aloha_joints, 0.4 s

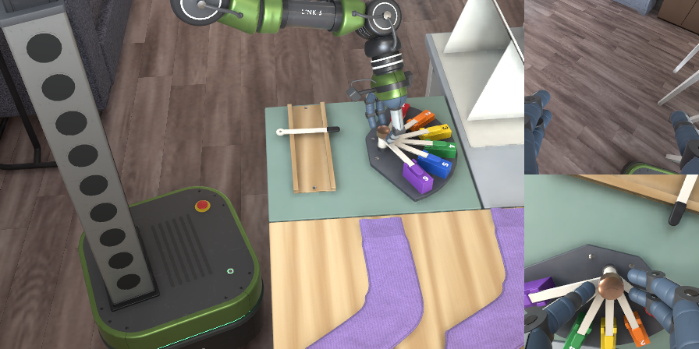R joints 10 7 69 -39 -73 -89, 477 -352 845, -1 5 -100, 0 100 5, 35, tips 0 -27 145, 12 26 146, -12 26 147. L joints 76 -20 108 54 -110 17, 311 420 991, 69 13 -71, 18 -98 0, 126, tips 0 75 145, 12 -74 147, -12 -74 147. Torso joints 819. Base. Camera -58 -1256 1780, 20 67 -71, 93 -35 -7
[1.318, -0.347, 1.893, 0.941, -1.922, 0.301, 1.00, 0.000, 0.075, 0.145, 0.012, -0.074, 0.147, -0.012, -0.074, 0.147, 0.176, 0.117, 1.203, -0.678, -1.269, -1.559, 0.28, 0.000, -0.027, 0.145, 0.012, 0.026, 0.146, -0.012, 0.026, 0.147, 0.819, 0.000, 0.000, 0.000]

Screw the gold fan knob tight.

[1.317, -0.347, 1.892, 0.942, -1.921, 0.302, 1.00, 0.000, 0.075, 0.145, 0.012, -0.074, 0.147, -0.012, -0.074, 0.147, 0.270, -0.010, 1.353, -0.320, -0.744, -2.618, 0.28, 0.000, -0.027, 0.145, 0.012, 0.026, 0.147, -0.012, 0.026, 0.147, 0.819, 0.000, 0.000, 0.000]
